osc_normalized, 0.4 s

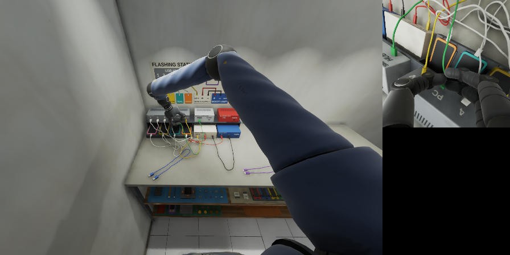R 960 -42 127, 21 -35 -91, -16 91 -39, 0, tips 0 -11 158, 15 6 159, -15 9 161. Base. Camera 141 -15 761, 75 -12 -65, -15 -99 0

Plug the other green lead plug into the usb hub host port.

[0.010, -0.004, 0.007, -0.012, 0.009, -0.002, 1.00, 0.000, 0.011, 0.000, 0.000, -0.008, -0.010, 0.000, -0.009, -0.010, 0.000, 0.000, 0.000]
